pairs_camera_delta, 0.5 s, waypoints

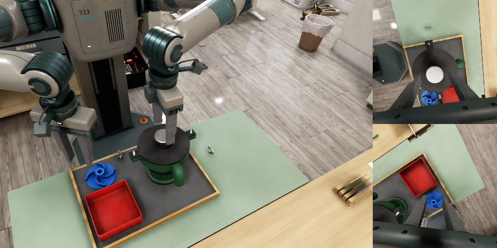R -273 86 711, -5 69 72, -98 -17 9, 42. L -63 15 780, -5 70 72, 44 66 -61, 76. Base. Camera 781, 5 -70 -72

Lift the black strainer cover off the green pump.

R: position x=+0 y=+0 z=+0 grip=-1 | L: position x=-4 y=+28 z=+30 rotation rx=+0.0 ry=+0.0 rz=+0.0 | base forward=+0 left=+0 turn_left=+0.0
